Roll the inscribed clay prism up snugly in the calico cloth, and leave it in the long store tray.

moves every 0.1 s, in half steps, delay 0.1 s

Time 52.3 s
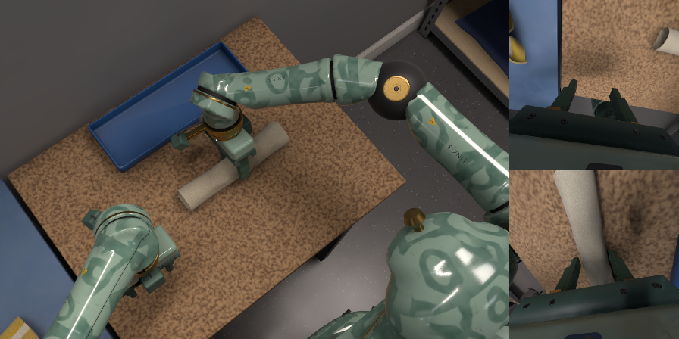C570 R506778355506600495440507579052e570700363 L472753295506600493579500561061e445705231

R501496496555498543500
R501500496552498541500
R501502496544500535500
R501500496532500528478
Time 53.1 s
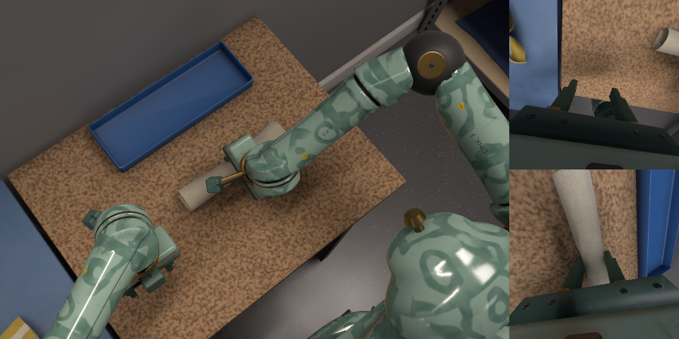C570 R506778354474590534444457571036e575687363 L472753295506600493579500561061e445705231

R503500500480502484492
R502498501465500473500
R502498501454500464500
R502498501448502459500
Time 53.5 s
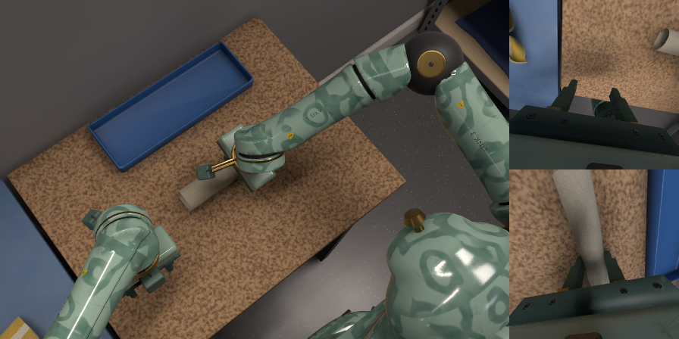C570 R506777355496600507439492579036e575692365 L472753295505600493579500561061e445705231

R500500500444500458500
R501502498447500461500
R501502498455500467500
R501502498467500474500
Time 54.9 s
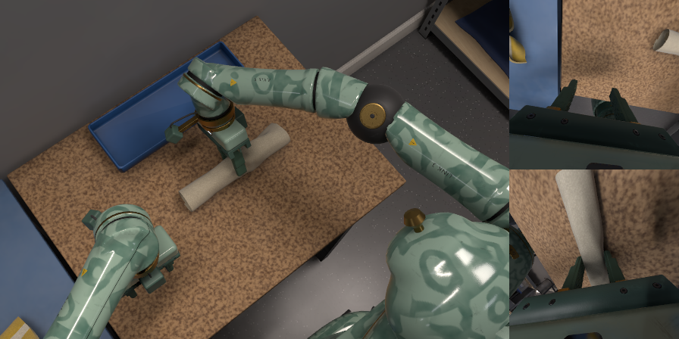C570 R506777354526591467445542572036e560709353 L472753295506600493579500561061e445705231

hold
R501500498500500500516
R501500498502500501500
R501498498515500510500
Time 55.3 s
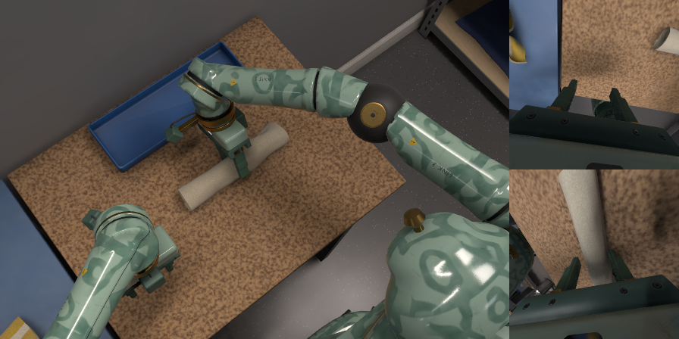C570 R506778354525592468444540573052e560709354 L472753295506600493579500561061e445705231

R503496500531500522500
R501496498544498535500
R500496497552500541500
R498498496555500543500e545442523
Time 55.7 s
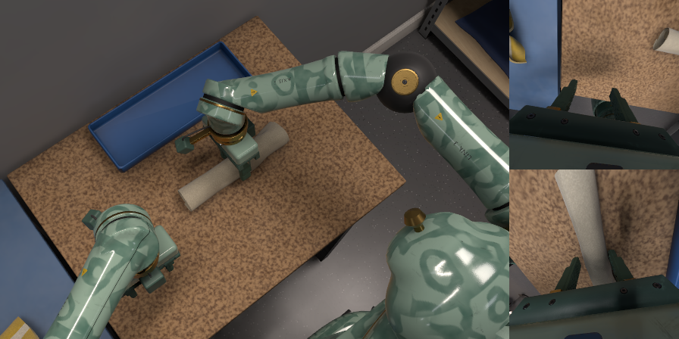C570 R506777355500600502439499579052e572695363 L472753295506600493579500561061e445705231

R501500496553500542500
R501500496547500537500
R501500496538500530476
R501500496522500517500
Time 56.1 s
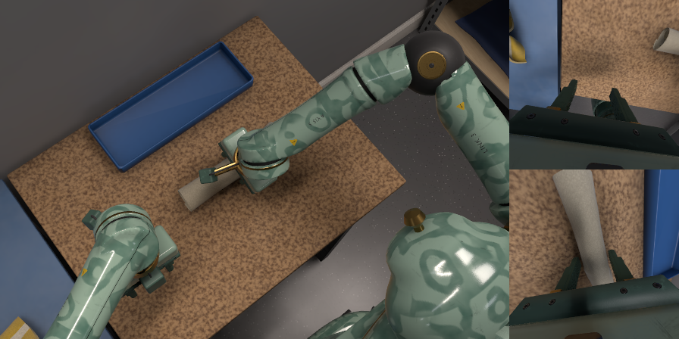C570 R506778354475591533444459572036e574686362 L472753295506600493579500561061e445705231

hold
hold
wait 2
R500500500
R499490502
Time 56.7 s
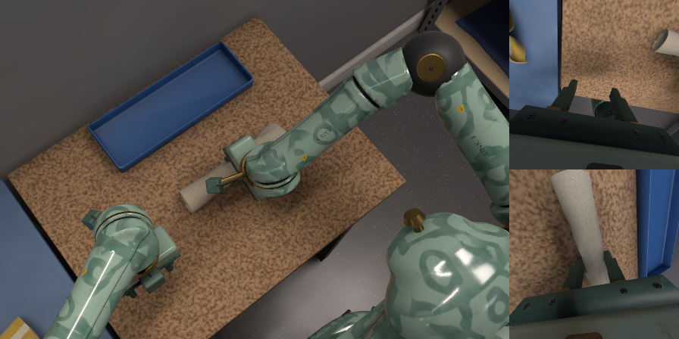C570 R506778354474591534445457572036e574685362 L472753295506600493579500561061e445705232

R498476503
R491452508
R485434516
R470430532503500502500
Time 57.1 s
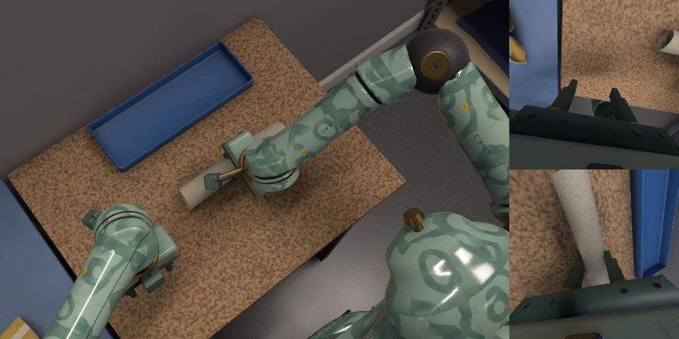C570 R504769356475591533445458572036e576681361 L472753295506600493579500561061e445705231

R452444551506500505500
R435468566509498507500
R426488574511498509500
R424496578511498509500
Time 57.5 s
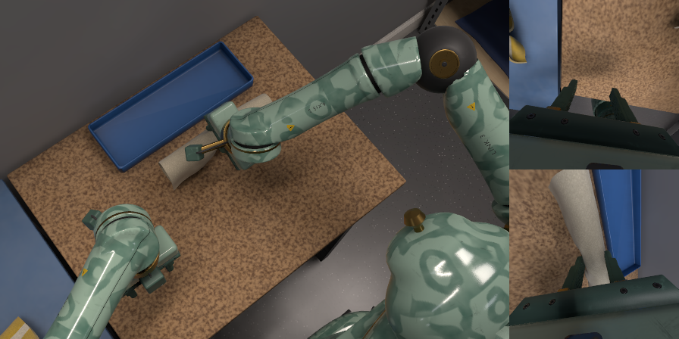C570 R491762369471588538446452569036e573683360 L472753295505600493579500561061e445705231

R425498579511498509500
R428500576511498509500
R432504571509498507500
R444516555509500505500
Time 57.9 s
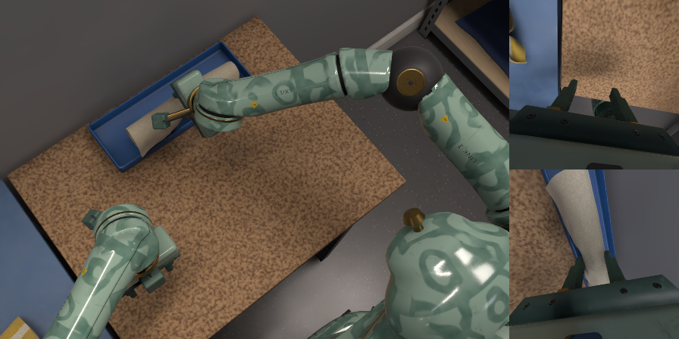C570 R477762383466584542448446566036e564696356 L472753295505600493579500561061e445705232

R459526539
R476526521
R487522513503498502500
R496512505
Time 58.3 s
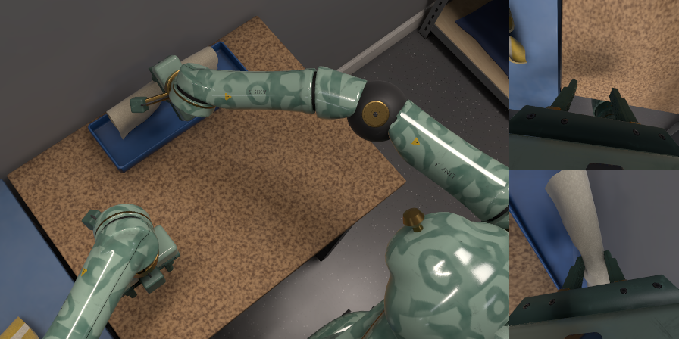C570 R469767391465582544449443565036e558707351 L472753295506600493579500561061e445705232

hold
hold
hold
R500498500
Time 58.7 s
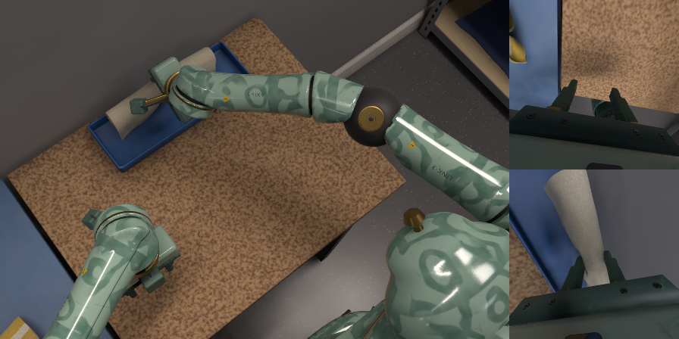C570 R469769391464582545449443564036e558707351 L472753295506600493579500561061e445705231

hold
hold
hold
hold
R501504498
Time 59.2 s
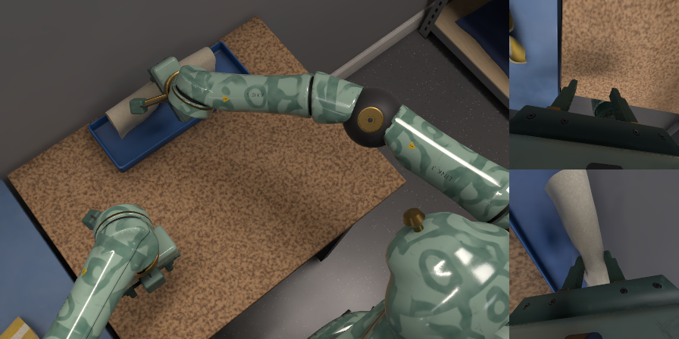C570 R468769391464582545449443564036e558707351 L472753295506600493579500561061e445705231

R502512497500502500500
R506518492495502496500
R510520487491500493500
R512520484489500491500
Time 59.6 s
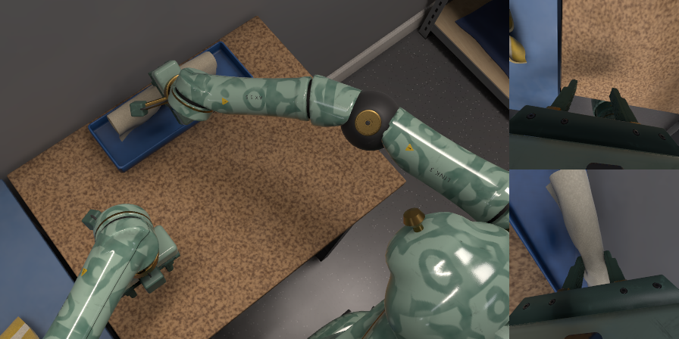C570 R469773390467584542448446566036e557710350 L472753295506600493579500561061e445705231

R514518483491500493500
R512514484492500494500
R510508487492500494500
hold
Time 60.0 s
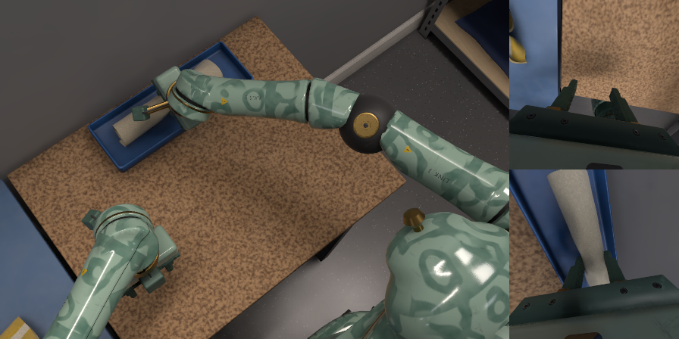C570 R472776387471589536445454569036e557711349 L472753295506600493579500561061e445705231

R502500497
R501500498
hold
R501496498
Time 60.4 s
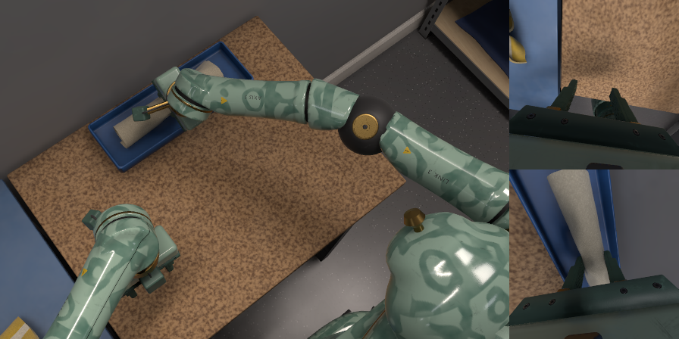C570 R472776386472589536445454570036e557712349 L472753295506600493579500561061e445705232

hold
R500498500
hold
hold
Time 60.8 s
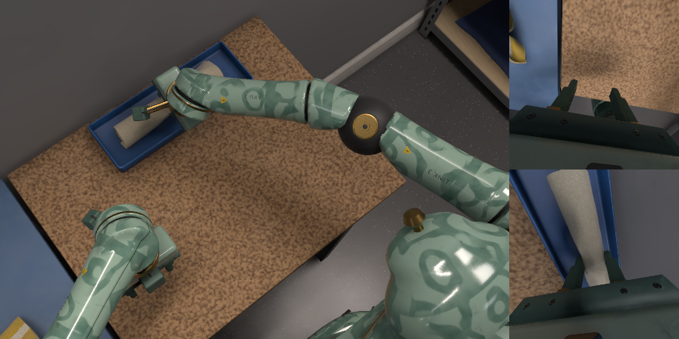C570 R472776387472589535445455570036e556712349 L472753295506600493579500561061e445705232

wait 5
R501498498500500500513
hold
hold
hold
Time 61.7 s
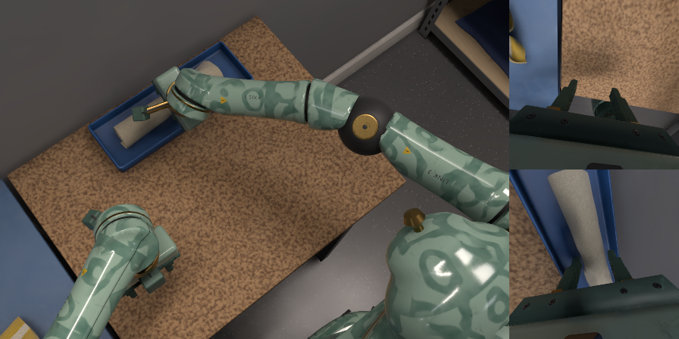C570 R472776386472589535445455570049e556711349 L472753295506600493579500561061e445705231

R503496500
R504488498
R505472494
R509454489
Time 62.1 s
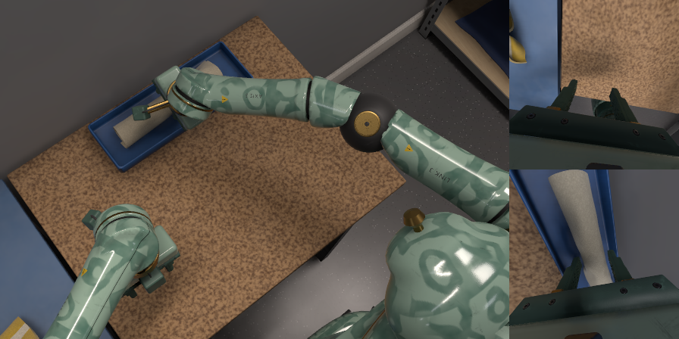C570 R472773386472589536445455570049e558709350 L472753295506600493579500561061e445705231

R515440484500500500504
R524436479
R533434470498500499508
R543430465
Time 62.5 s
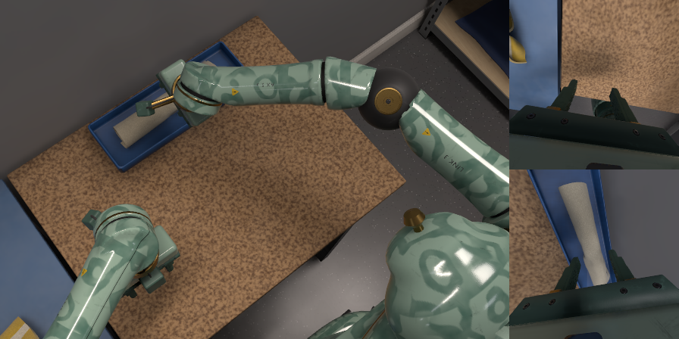C570 R478759381472589536444454570061e564695355 L472753295506600493579500561061e445705231

R550430463500500500507
R547436466
R538450471
R525468481
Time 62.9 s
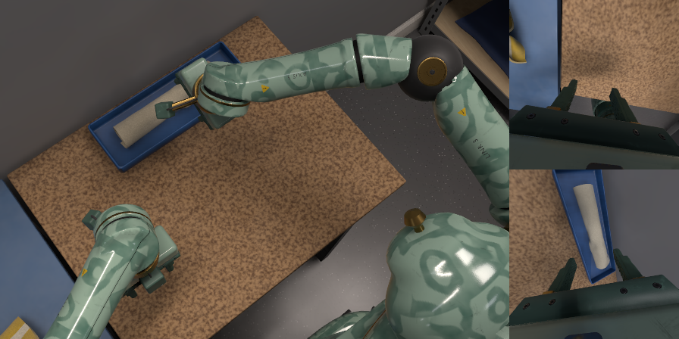C570 R487747375471589536445454569068e573680359 L472753295506600493579500561061e445705231

R514482488
hold
hold
hold
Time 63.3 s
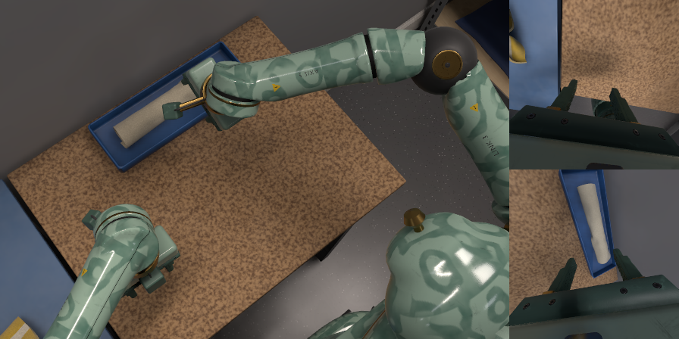C570 R488745374472589536444454569068e575678359 L472753295506600493579500561061e445705231

hold
hold
hold
hold
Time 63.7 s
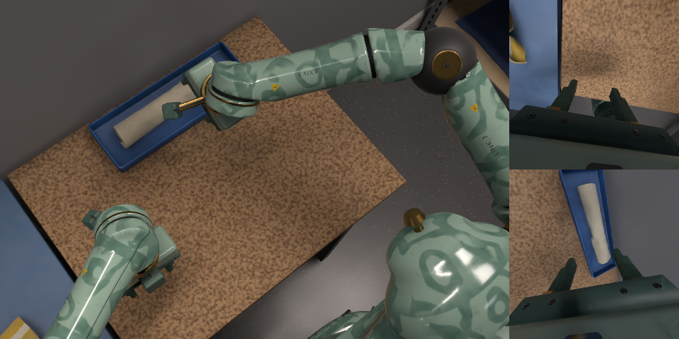C570 R488745374472589536444454569068e575678359 L472753295506600493579500561061e445705231

hold
hold
hold
hold
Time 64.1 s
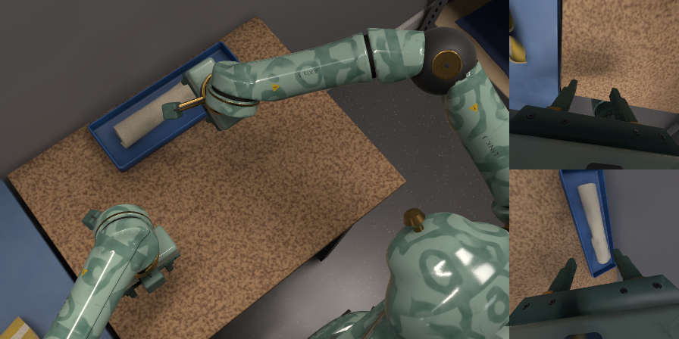C570 R488745374472589536444454569068e575678359 L472753295506600493579500561061e445705231

done
